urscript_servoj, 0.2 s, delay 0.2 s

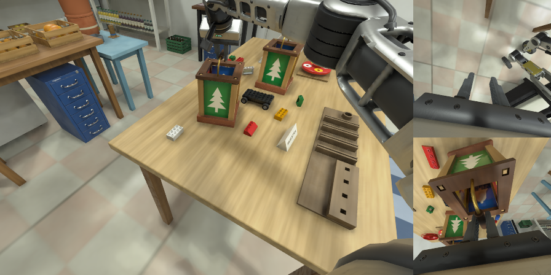R joints 99 22 -97 43 -107 77 -123, 691 -293 1021, 41 -28 -87, 57 82 0, 15. L joints 108 77 -96 114 -82 98 -14, 370 350 1002, 0 0 -100, -78 -63 0, 36. Torso joints 386. Base. Head -20 45. Camera 117 -28 1262, 67 -24 -71, -34 -94 0
servoj([1.7253, 0.3881, -1.6918, 0.7506, -1.8611, 1.3407, -2.1394]) # right
rq_move(220) # right
servoj([1.8797, 1.3507, -1.6732, 1.9959, -1.4256, 1.7177, -0.2367]) # left
rq_move(172) # left
set_torso([0.386])
set_base([0.000, 0.000, 0.0000])
set_head([-0.3495, 0.7842])

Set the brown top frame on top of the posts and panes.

servoj([1.7133, 0.3893, -1.6945, 0.7529, -1.8644, 1.3297, -2.1328]) # right
rq_move(234) # right
servoj([1.8794, 1.3496, -1.6736, 1.9948, -1.4258, 1.7175, -0.2367]) # left
